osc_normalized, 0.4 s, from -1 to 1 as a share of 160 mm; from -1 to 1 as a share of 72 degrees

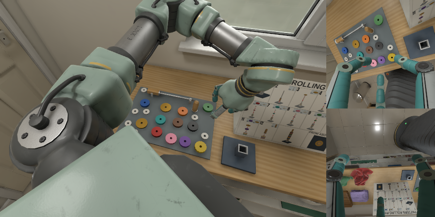R 385 -401 464, 0 0 -100, 0 100 0, 142, tips 0 -82 147, 71 41 147, -71 41 147. L 440 172 265, 12 30 -95, 61 -77 -16, 53, tips 0 42 147, 27 -16 147, -27 -16 147. Base. Head 48 52. Camera 75 54 693, 40 45 -79, 74 -67 0

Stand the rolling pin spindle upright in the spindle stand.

[0.000, 0.000, 0.000, 0.000, 0.000, 0.000, -1.00, 0.000, 0.000, 0.000, 0.000, 0.000, 0.000, 0.000, 0.000, 0.000, 0.042, 0.445, -0.231, 0.092, -0.021, 0.166, 0.55, 0.000, -0.041, -0.006, -0.032, 0.019, -0.012, 0.032, 0.019, -0.012, 0.000, 0.000, 0.000, 0.000, 0.000]
